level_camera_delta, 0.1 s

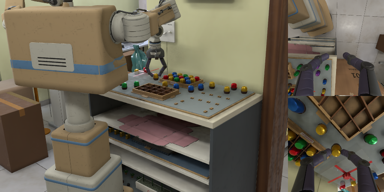R 42 476 1742, 0 99 14, -100 0 -2, 23, tips 0 -20 146, 0 20 146. L -410 365 1728, 0 100 -1, -78 0 63, 35, tips 0 26 147, 0 -25 146. Base. Camera 550, -1 32 95, 100 4 0

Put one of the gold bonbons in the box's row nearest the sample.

R496485463499500500485t500505499i500493498 L500500500500500500499t500500500i500500501
